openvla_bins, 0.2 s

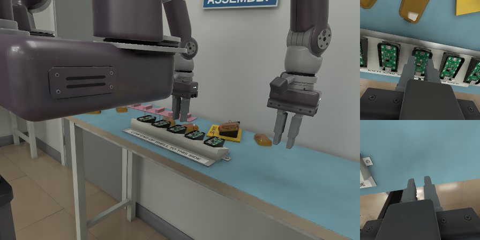R 241 47 540, -9 95 30, 79 25 -56, 18. L 0 -11 787, -7 95 30, 79 24 -56, 22. Base. Camera 302, 8 -95 -30

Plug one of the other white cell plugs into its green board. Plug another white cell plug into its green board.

128 128 128 128 128 128 49 129 127 128 128 128 128 60 128 128 128
